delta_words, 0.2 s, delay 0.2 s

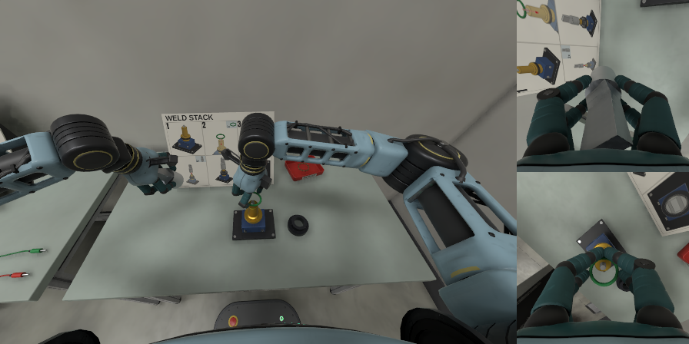R -30 418 279, -13 99 9, 58 0 82, 0, tips 19 -5 131, 19 8 131, -19 32 131, -19 -29 131. L -259 373 307, 4 90 44, 10 43 -90, 29, tips 19 23 131, 19 -22 131, -19 -22 131, -19 23 131. Base. Camera 606, 0 75 66, 100 0 0

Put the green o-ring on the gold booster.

R right 1 down 43 near 1t500501499i500497499m500498500r500502500 L up 1 close 15t499474490i501540476m501538479r501459475 B500500500
